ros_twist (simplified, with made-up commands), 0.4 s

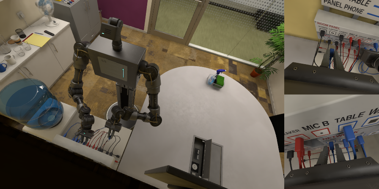R 598 -62 986, 62 0 -78, 0 -100 0, 23. L 508 130 1102, 67 -2 -74, -2 -100 1, 13. Base. Camera 702 331 2128, -52 -8 -85, -33 94 11

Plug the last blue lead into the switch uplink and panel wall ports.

right_twist: {linear: {x: -0.105, y: -0.001, z: 0.134}, angular: {x: 0.06, y: -0.06, z: 0.02}}
right_gripper: {position: 0.023}
left_twist: {linear: {x: 0.000, y: 0.000, z: 0.000}, angular: {x: 0.00, y: 0.00, z: 0.00}}
left_gripper: {position: 0.000}
cmd_vel: {linear: {x: 0.000, y: 0.000}, angular: {z: 0.000}}
